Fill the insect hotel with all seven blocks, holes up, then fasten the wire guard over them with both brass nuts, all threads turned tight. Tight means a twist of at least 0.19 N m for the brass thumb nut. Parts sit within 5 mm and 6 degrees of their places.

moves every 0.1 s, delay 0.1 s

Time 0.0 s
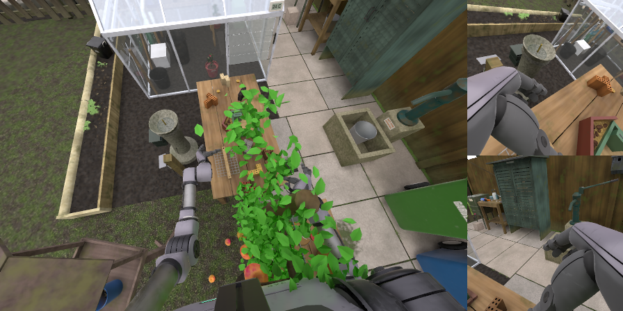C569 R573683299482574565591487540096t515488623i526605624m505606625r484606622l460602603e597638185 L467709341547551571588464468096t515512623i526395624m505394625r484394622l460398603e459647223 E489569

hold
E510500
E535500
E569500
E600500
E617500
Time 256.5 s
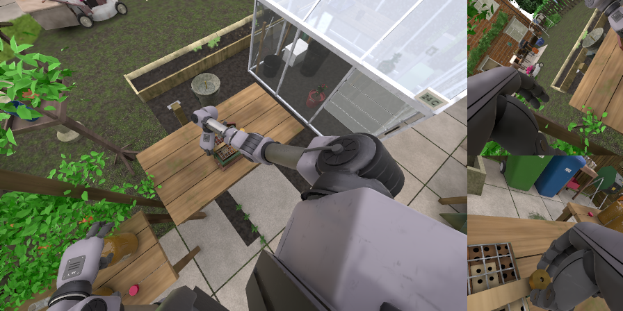C569 R474710338500600500470501404024t514526624i522566625m505564625r489540566l473537559e529638307 L410634230471594518518524405072t515496624i524410626m505410625r489460566l473462559e479650175 E440569

R501500499500552501500t502517496i499493498m500493498
R500500499500555501500r500500497l500500498
R500500499499555501500r500500497l500500498
R500500499499556501500m500492497l500500498
R500500499500556501500r500500497l500500498
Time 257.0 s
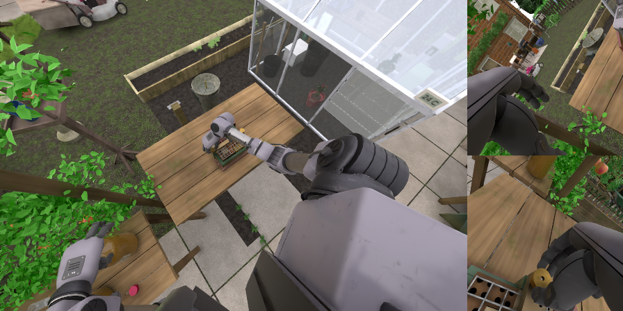C569 R474710338501600500405501469022t514528624i522566625m505564626r489540561l473538555e555648296 L410634230471594518518524405072t515496624i524410626m505410625r489460566l473462559e479650175 E440569

R500500499500556501500
R500500499501555501500t503515496r500501497l500501498
R500500499501555500500
R500500499501556500500
R500500500501556500500t503515496r500501499l500501499
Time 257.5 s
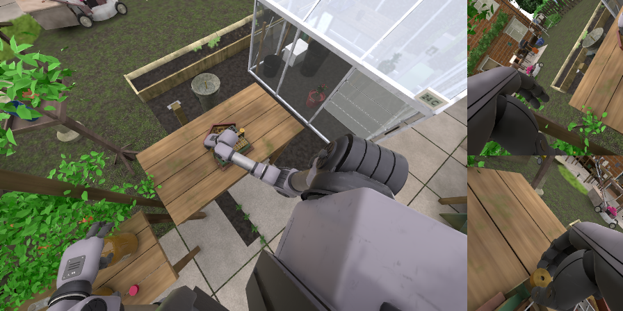C569 R474710338500600499417501555022t514528624i522566625m505565626r488541557l473538552e558653277 L410634230471594518518524405072t515496624i524410626m505410625r489460566l473462559e479650175 E440569

R499500500501555500500
R499500500501554500500
R499500500501555500500i499492498r500501499l500501499
R499500500500556499500
R500500500500555499500
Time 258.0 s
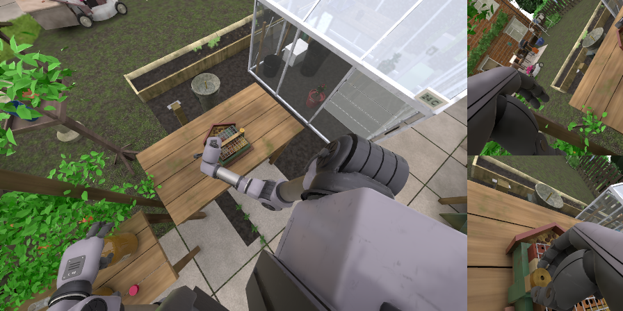C569 R474710338499600499512501599022t515528624i522566625m505564625r488543556l472540551e537651266 L410634230471594518518524405072t515496624i524410626m505410625r489460566l473462559e479650175 E440569

R500500500500554499500
R500500500500555499500
R500500501500556499500
R500500501500555499500
R500500501500555499500
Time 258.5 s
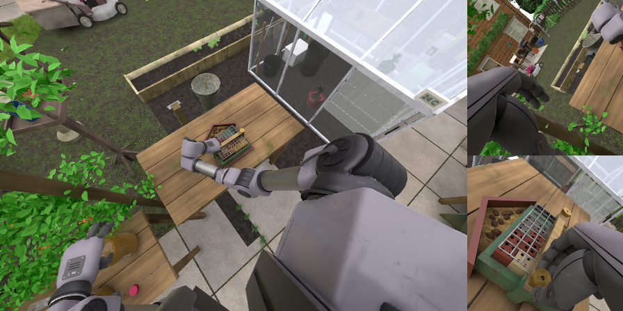C569 R474710338499600500589501545022t515528624i522566625m505564625r488543556l472540551e515641280 L410634230471594518518524405072t515496624i524410626m505410625r489460566l473462559e479650175 E440569

R500500501499555499500
R501500500499551500500
R501499500499534500500
R501499500499513499500
hold
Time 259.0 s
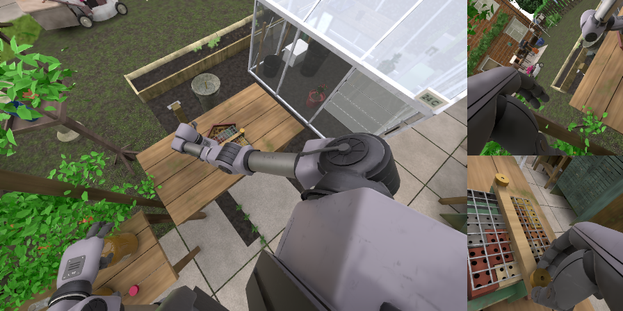C569 R474710338500600500598500479022t515528624i522566625m505564625r488543556l472540551e503628294 L410634230471594518518524405072t515496624i524410626m505410625r489460566l473462559e479650175 E440569

Rt502511497i500495498m500495498
Rt502508498i500496499m500496499
Rt501503500i500499500m500499500
Rt500501500i500501500m500501500
Rt500501500
Rt500500499i500501500m500501500
Ri500501500m500501500
Rt500498500i500503500m500503500
Rt501495500i500505500m500507500r500499503l500499502
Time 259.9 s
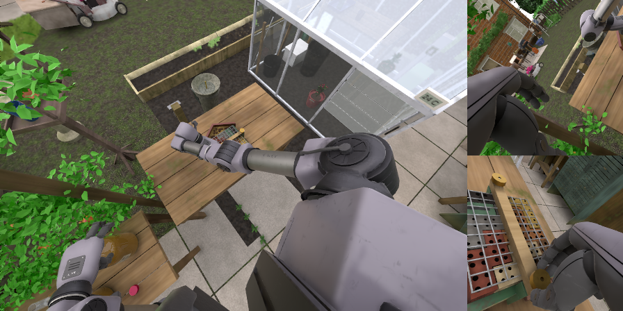C569 R474710338500600500598500478028t514524624i522568625m505566626r488543556l472540551e502626295 L410634230471594518518524405072t515496624i524410626m505410625r489460566l473462559e479650175 E440569

Rm500506500r500499505l501498505
Rt501498500m500503500r500499505l501498506
R500500500500498501500r500499505l500499505
R500499500500492501500t500501500r500499505l500500504
R500499499500482500500r500499504
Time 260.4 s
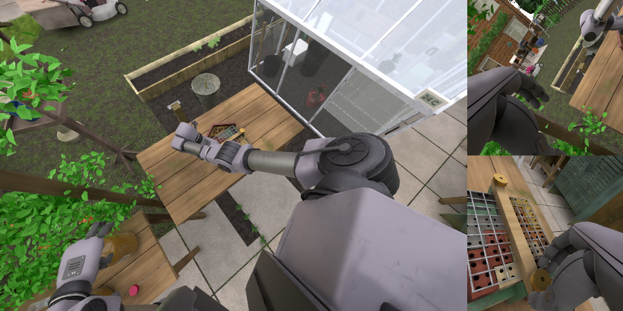C569 R474710338499600500598500483036t515521624i523572625m505572626r489541563l473538558e503628294 L410634230471594518518524405072t515496624i524410626m505410625r489460566l473462559e479650175 E440569

R499499499500467500500
R500500499500455500500
R501501499501450500500r500500501
R501500500501447500500
R500500500501447500500
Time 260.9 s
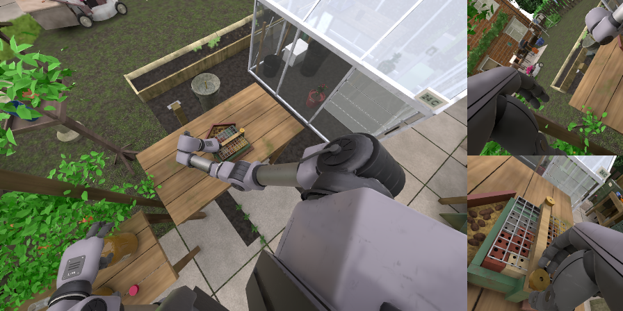C569 R474710338500600499583501556036t515521624i523572625m505572626r489540566l473538559e517642278 L410634230471594518518524405072t515496624i524410626m505410625r489460566l473462559e479650175 E440569

R500500500501447500500
R500500500501448500500
R500500500501447501500
R500500500501447501500
R500500500500447501500
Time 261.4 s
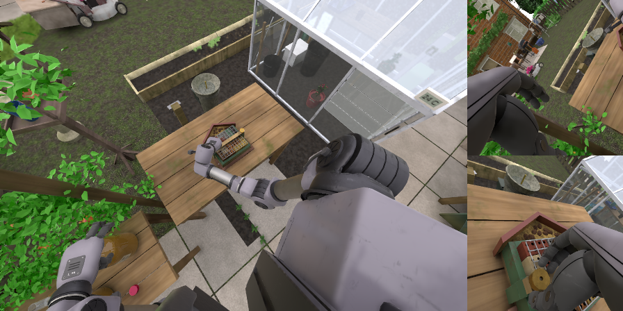C569 R474710338501600500502500600036t515521624i523572625m505572626r489540566l473538559e539651266 L411634230471594518518524405072t515496624i524410626m505410625r489460566l473462559e479650175 E440569

R499500501500447501500
R500500501500447501500
R500500501500447501500
R499499500500447501500
R499499500500447501500
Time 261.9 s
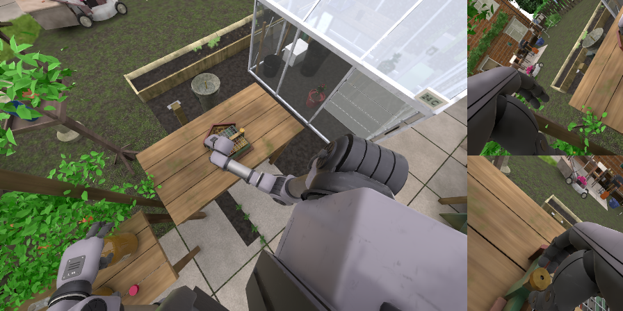C569 R474710338501600501419501558036t515521624i523572625m505572626r489540566l473538559e556653274 L411634230471594518518524405072t515496624i524410626m505410625r489460566l473462559e479650175 E440569

R499499500499448501500
R499499501498448501500
R498499501498448501500
R499499501499447501500
R499499500499446500500
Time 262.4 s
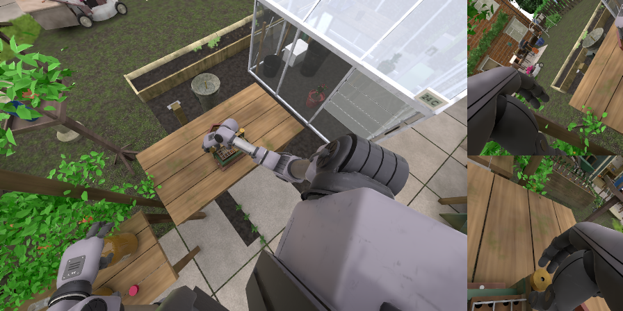C569 R474710338500600501406501467036t515521624i523572625m505572626r489540566l473538559e556649296 L410634230471594518518524405072t515496624i524410626m505410625r489460566l473462559e479650175 E440569

R499499501499448500500
R498499501498447500500
R499499501498447500500
R499499499499450499500t500502500i500499500m500498500
R499499499499461499500t500505500i500496500m500494500
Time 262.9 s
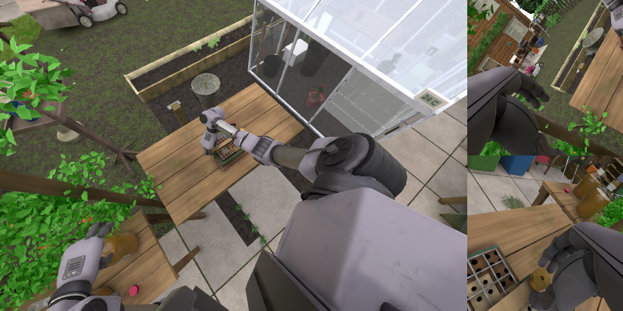C569 R474710338499600501470501404035t515522624i523572625m505571626r489540566l473538559e530638307 L410634230471594518518524405072t515496624i524410626m505410625r489460566l473462559e479650175 E440569

R499500499499473499500t500505500i500496500
R500500500500486499500t500505500i500496500m500494500
R500500499500496499500t500499500i500496500m500494500
R500501499500506499500i500496500m500499499
R500501500500516500500i500495500m500500499
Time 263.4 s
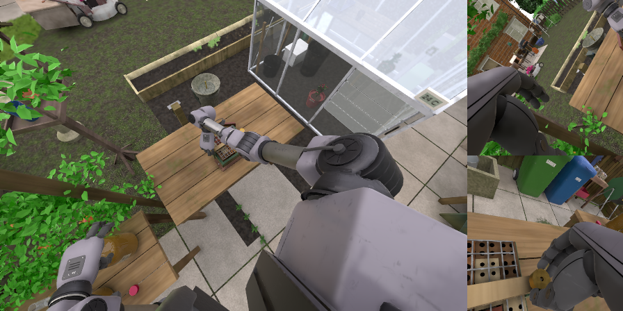C569 R474710338500600500492500400026t515524625i522566625m505564626r489540566l473538559e522634308 L410634230471594518518524405072t515496624i524410626m505410625r489460566l473462559e479650175 E440569

R501501501500531500500t500502500i500501500m500498499
R501500501500545500500t500508499i500498499m500495499r500500499l500500499
R500500500500553501500t501513497i500495498m500492498r500500497l500500497
R500500500500555501500t501514496i499492498m500491497
R500499500500555501500r500500497l500500498
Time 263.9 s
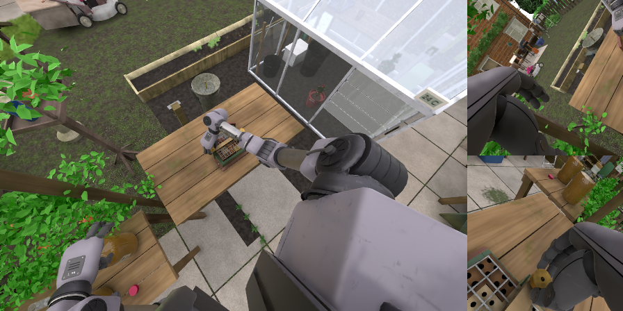C569 R474710338501600501425501434023t515527624i522565625m505564625r489541564l473538557e546645302 L410634230471594518518524405072t515496624i524410626m505410625r489460566l473462559e479650175 E440569

R500499500500556501500r500500497l500500498
R500499500500556501500l500500498
R500499500500555501500r500500497l500500498
R500499500501555501500
R501500500501554500500t502513497r500501497l500501498
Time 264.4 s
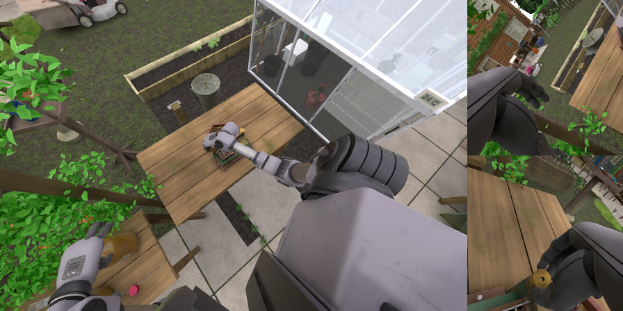C569 R474710338500600499404501528022t515527624i522565625m505564626r489541559l473538554e559652282 L410634230471594518518524405072t515496624i524410626m505410625r489460566l473462559e479650175 E440569

R501499500501555500500
R500499500501555500500
R500500499501556500500m500491496r500501498l500501498
R500499500501556499500
R500499500501556499500
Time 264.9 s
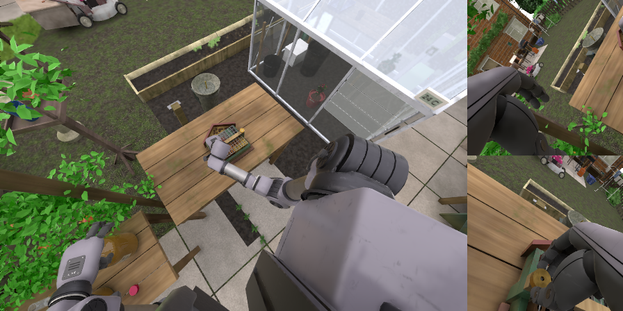C569 R474710338499600499471501596022t516527624i522565625m505563625r488542556l472540551e546653266 L410634230471594518518524405072t515496624i524410626m505410625r489460566l473462559e479650175 E440569

R500499500501555499500
R500499500500555499500
R499499500500555499500
R499499500500555499500
R499499500500555499500
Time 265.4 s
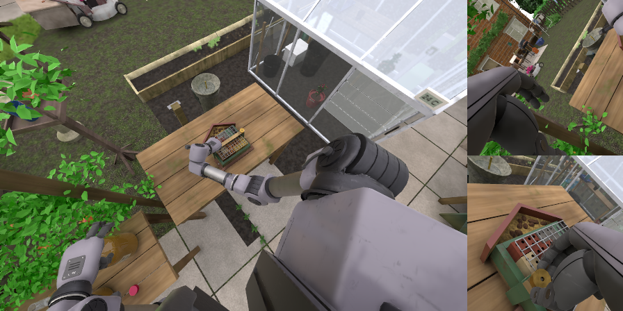C569 R474710338499600500556501583022t516527624i522565625m505563625r488542556l472540551e529648270 L411634230471594518518524405072t515496624i524410626m505410625r489460566l473462559e479650175 E440569

R499499500500554499500
R499499500499554500500
R499499500499555500500
R500499500499551500500
R500498500499532499500
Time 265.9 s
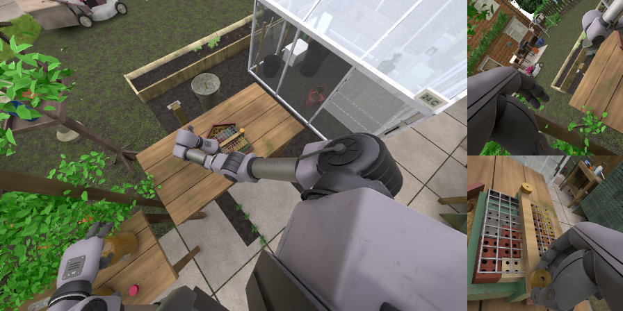C569 R474710338500600501600501490022t515527624i522565625m505563625r488542556l472540551e504630292 L410634230471594518518524405072t515496624i524410626m505410625r489460566l473462559e479650175 E440569

R500498500499513500500
hold
Rt501509498i500496499m500494498r500501500l500501500
R499499501t501507498i500497499m500496498
Rt500502500i500499500m500499500r500499500l500499500
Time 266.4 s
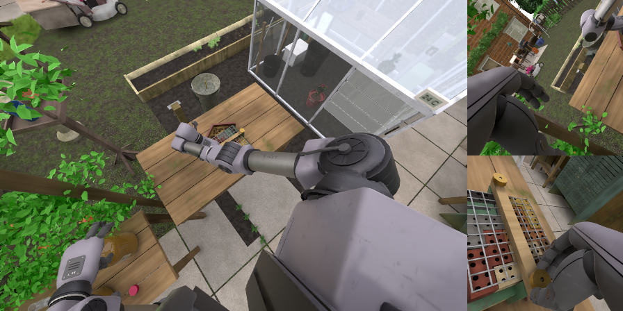C569 R474710338500600500598500479023t515526624i522565625m505563625r488543556l472540551e503627295 L410634230471594518518524405072t515496624i524410626m505410625r489460566l473462559e479650175 E440569

Rt500501500i500501500m500500499r500499500l500499500
Rt500499500m500500499
Rm500500499
Rt500499500i500501500m500501500
Rt500497500i500503500m500503500
Rt500496500i501506500m500507500r500499503l500499502
Rt500497500i500504500m500507500r500499505l500499504
Rt500499500m500504500r500499505l500499505
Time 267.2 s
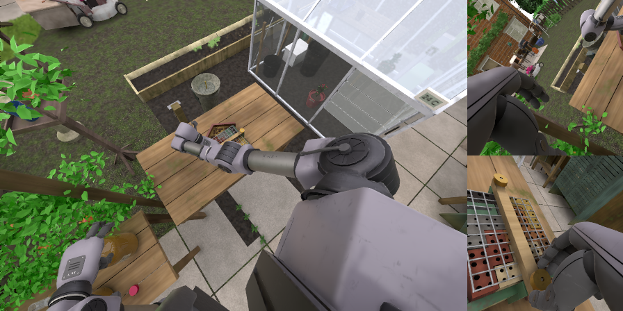C569 R474710338500600500598500479035t515521625i523572625m505571625r488541559l473539553e503627295 L410634230471594518518524405072t515496624i524410626m505410625r489460566l473462559e479650175 E440569

R500500500500499500500r500499506l500499505
R500499500500492500500r500499505l500499504
R500498499500482500500
R500499499500467500500r500500502l500500502
R500500499500455500500
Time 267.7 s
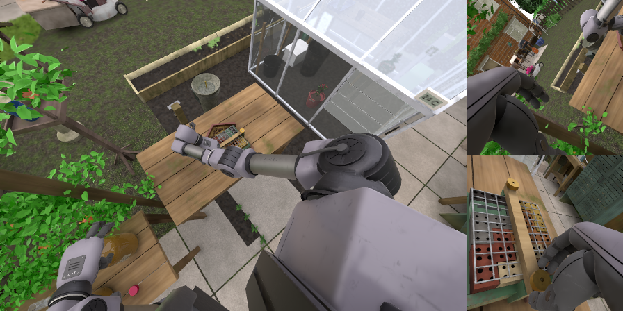C569 R474709338499600500600501497036t515521625i523572625m505572625r489540565l473537559e505630292 L410634230471594518518524405072t515496624i524410626m505410625r489460566l473462559e479650175 E440569

R501501499500449500500
R501501499501448500500
R500500500501448500500
R500500499501448500500
R500500500501448500500
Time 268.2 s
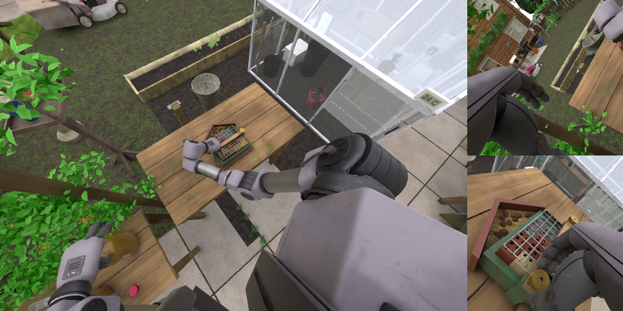C569 R474709338500600499555501584036t515521625i523572625m505572625r489540566l473538560e526647271 L410634230471594518518524405072t515496624i524410626m505410625r489460566l473462559e479650175 E440569

R501501500501447500500
R500500500501447501500
R500500500500446501500
R500500500500446501500
R500499501500447501500
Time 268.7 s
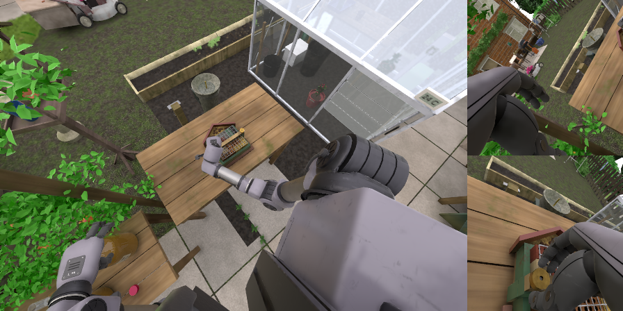C569 R474710338501600499462501593036t515521625i523572625m505572625r489540566l473538560e547653266 L410634230471594518518524405072t515496624i524410626m505410625r489460566l473462559e479650175 E440569

R499499501500448501500
R499500500500448501500
R499500500500447501500
R499500500499448501500
R499499501499446501500
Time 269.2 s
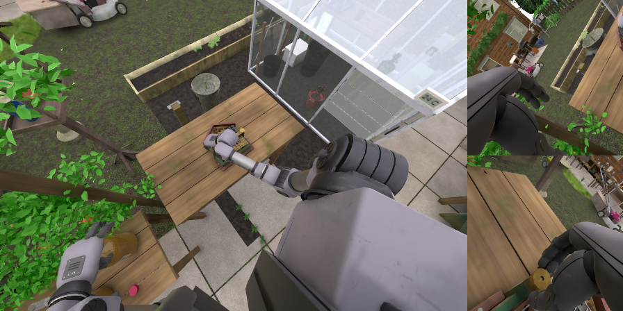C569 R474710338501600501403501523036t515521625i523572625m505572625r489540566l473538560e559652282 L411634230471594518518524405072t515496624i524410626m505410625r489460566l473462559e479650175 E440569

R499499501499447501500
R499499500498447500500
R499499500498448500500
R499499501498447500500
R499499501499447500500
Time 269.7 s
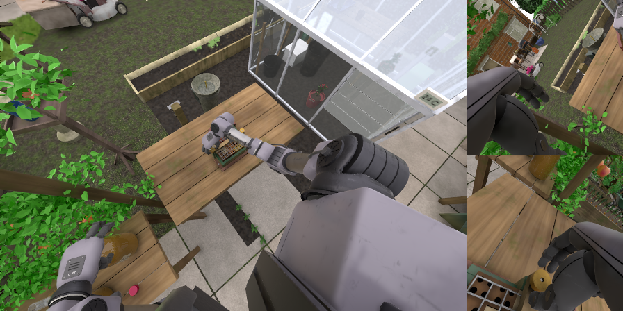C569 R474710338500600501425501434036t515521625i523572625m505572625r489540566l473538560e547645302 L411634230471594518518524405072t515496624i524410626m505410625r489460566l473462559e479650175 E440569

R499498500499448500500
R499499499499449500500t500502500i500498500m500498500
R499500499499461499500t500506500i500495500m500495500
R499500499499473499500
R500500500499486499500t500505500i500495500m500495500
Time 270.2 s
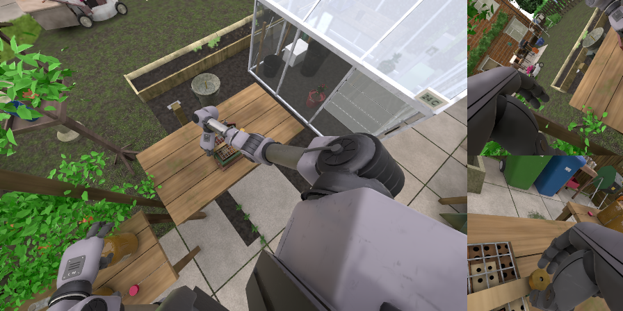C569 R474710338499600500493500400028t515525625i522568625m505568625r489540566l473538560e523635307 L410634230471594518518524405072t515496624i524410626m505410625r489460566l473462559e479650175 E440569

R500500500500497499500t500500499i500495500m500495500
R500501499500506499500t500499500i500499500m500495500
R500501499500515500500t500502500i500498500m500499500
R500500501500532500500t501516496i500494498m500497498r500500499l500500499
R500500501500547500500t502528491i499487496m500491496r500500497l500500497
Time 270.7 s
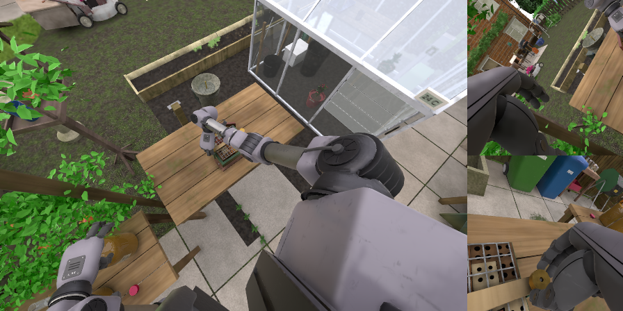C569 R474710338500600501473501404024t515527624i522566626m505565625r489540566l473538559e528638307 L410634230471594518518524405072t515496624i524410626m505410625r489460566l473462559e479650175 E440569

R501500500500555500500t504534486i499482493m500486493
R500500499500556501500t505532487r500500497l500500497
R500500499500555501500t506532487i498481493m500485493r500500497l500500498
R500500500500555501500m500486494l500500498
R500500500500555501500r500500497l500500498
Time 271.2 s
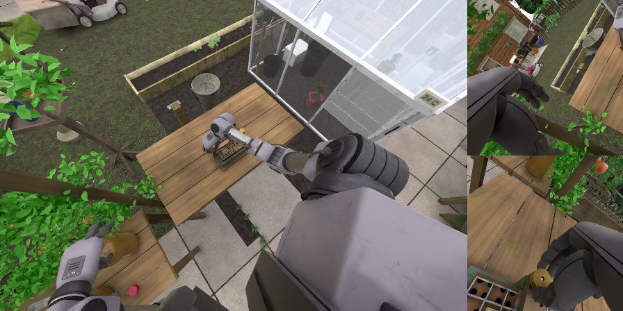C569 R474710338501600500405501470021t514529624i522565625m505564624r489540561l473538555e555649296 L410634230471594518518524405072t515496624i524410626m505410625r489460566l473462559e479650175 E440569

R500499500500556501500
R500499500501556501500r500501497l500501498
R500500500501556501500
R500500500501556500500
R500499500501555500500r500501498l500501498
